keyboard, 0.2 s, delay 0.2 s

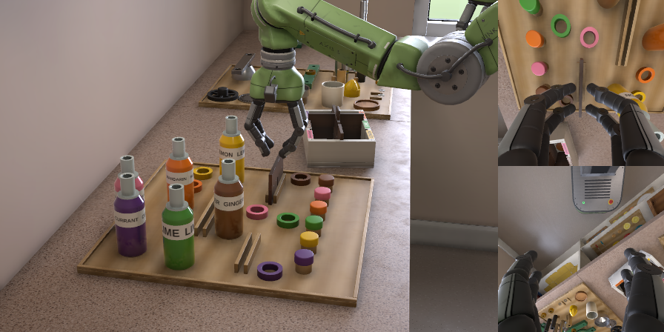R 480 371 1455, 0 100 0, -76 0 -65, 126, tips 18 -74 147, 18 74 147, -18 74 147, -18 -74 147. L 50 491 1210, 0 100 0, -98 0 21, 15, tips 19 16 147, 18 -16 147, -18 -16 146, -18 15 146. Base. Camera 591, 0 40 92, 100 0 0

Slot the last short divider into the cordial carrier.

L> d1 f18 w1
